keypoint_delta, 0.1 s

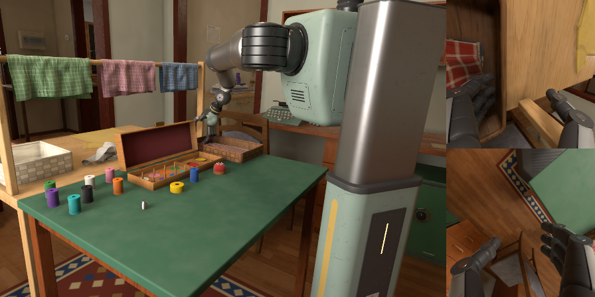R 445 218 1274, 0 100 -1, -93 -1 -37, 69, tips 0 -44 145, 23 43 146, 0 43 147, -23 43 146. L -105 337 1445, -47 85 24, -69 -53 50, 88, tips 0 54 145, 23 -53 146, 0 -52 147, -23 -52 147. Base. Camera 389, 1 27 96, 100 -4 0

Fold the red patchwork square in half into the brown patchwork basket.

R500500500504500502496500499t500500500i500500500m500500500r500500500 L504503502495497503501502499t500501500i500500500m500500500r500494500 B500500500
